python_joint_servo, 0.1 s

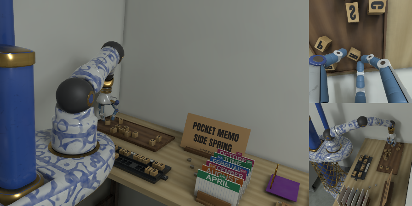R joints -17 69 29 61 -32 57 -94, 581 308 45, 0 0 -100, -77 64 0, 26, tips 0 -43 146, 8 5 146, -9 5 146. Torso joints 590. Base. Camera -536 -602 611, 84 46 -30, 51 -86 10
arm.servo_j([-0.289, 1.196, 0.506, 1.063, -0.566, 1.003, -1.633])
arm.gripper.move(0.026)
arm.move_thumb(0.000, -0.043, 0.146)
arm.move_index(0.008, 0.005, 0.146)
arm.move_middle(-0.009, 0.005, 0.146)
torso.move(0.590)
base.move(0.000, 0.000, 0.000)

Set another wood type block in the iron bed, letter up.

arm.servo_j([-0.292, 1.211, 0.501, 1.059, -0.569, 0.990, -1.631])
